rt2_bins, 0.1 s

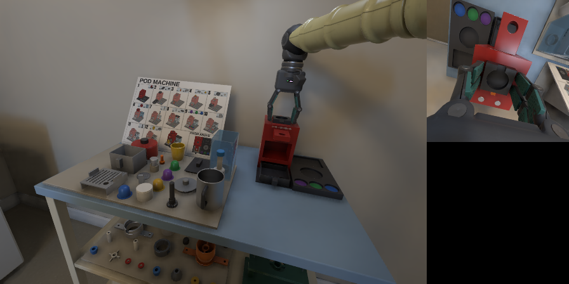R 959 -333 189, 1 0 -100, 3 100 0, 66. Camera 279 -238 341, 91 18 -38, 22 -97 7

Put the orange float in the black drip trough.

0 128 129 132 128 128 128 105
